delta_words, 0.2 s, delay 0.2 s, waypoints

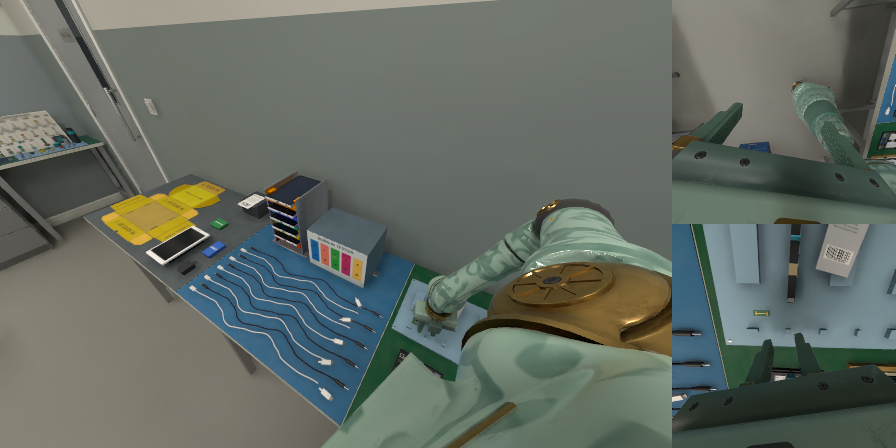R 288 707 349, 2 100 4, 96 -1 -29, 30. L -489 368 -108, 0 100 0, 79 0 62, 110. Base. Camera 1656, 0 62 78, 100 0 0

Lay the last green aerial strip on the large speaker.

R left 12 down 24 away 46 tipnear 2 cw 14 tipleft 1 L near 1 tipaway 0 B500500500
